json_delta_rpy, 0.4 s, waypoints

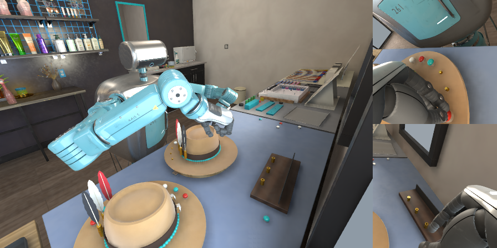R 561 -260 1062, -14 40 -91, 94 34 0, 9, tips 16 30 124, 16 64 125, 7 44 74. L 436 111 860, 1 0 -100, 77 64 1, 0, tips 16 -42 124, 24 -50 125, 7 -48 124. Base. Camera 666 -708 1320, -38 82 -44, 92 39 -6

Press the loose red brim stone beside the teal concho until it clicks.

{"right": {"position": {"x": 0.5, "y": 0.5, "z": 0.3}, "grip": 0.10, "thumb": {"thumb_x": -0.2, "thumb_y": 0.5, "thumb_z": 0.0}, "index": {"index_x": -0.1, "index_y": -0.2, "index_z": 0.0}, "middle": {"middle_x": 0.0, "middle_y": 0.0, "middle_z": 0.2}}, "left": {"position": {"x": 13.6, "y": 20.4, "z": 24.8}, "rotation": {"roll": -0.2, "pitch": 0.4, "yaw": 7.6}, "grip": 0.25, "thumb": {"thumb_x": -0.9, "thumb_y": 14.9, "thumb_z": 1.0}, "index": {"index_x": -0.3, "index_y": -16.6, "index_z": -0.1}, "middle": {"middle_x": 0.1, "middle_y": -18.3, "middle_z": 1.6}}, "base": {"forward": 0.0, "left": -0.1, "turn_left": 0.0}}
